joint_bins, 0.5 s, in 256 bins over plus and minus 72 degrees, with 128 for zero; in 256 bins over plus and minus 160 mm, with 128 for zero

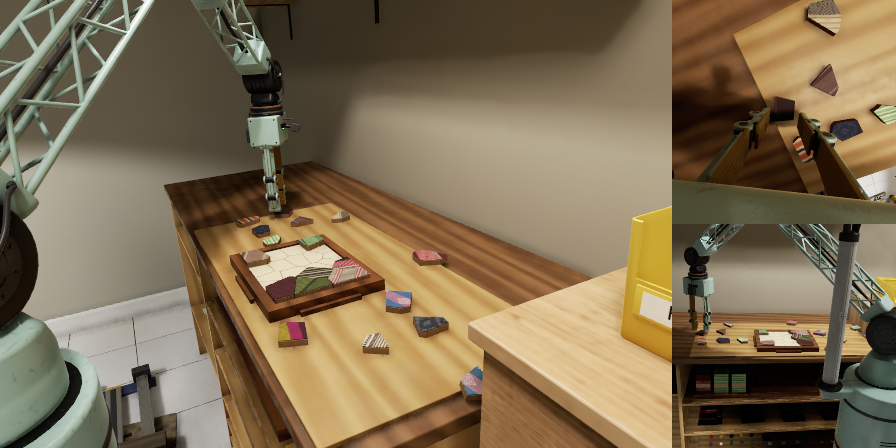R joints -51 48 82 0 50 82, 591 701 859, 0 -1 -100, -50 -86 1, 56. Torso joints 35. Base. Camera 236 -559 1230, 37 87 -33, 91 -41 -7

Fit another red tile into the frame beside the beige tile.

128 129 129 128 126 128 82 128 128 128 128
